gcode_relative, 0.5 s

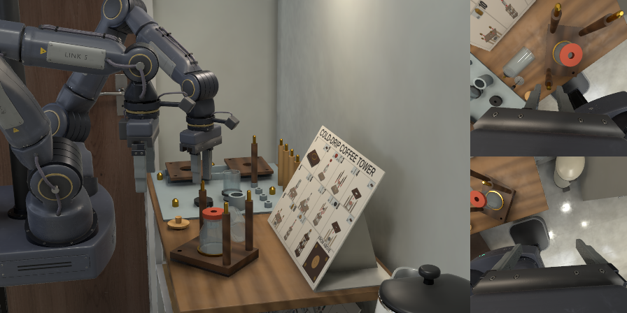R 241 -335 293, 0 0 -100, -20 -98 0, 110. L 394 -40 187, 0 0 -100, -70 -71 0, 31. Base. Camera 172 -1631 712, 18 94 -28, 98 -19 -1

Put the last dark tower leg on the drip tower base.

T2 G91 G1 X30.3 Y54.1 Z57.9 A0.0 B0.0 C0.5 S33.8
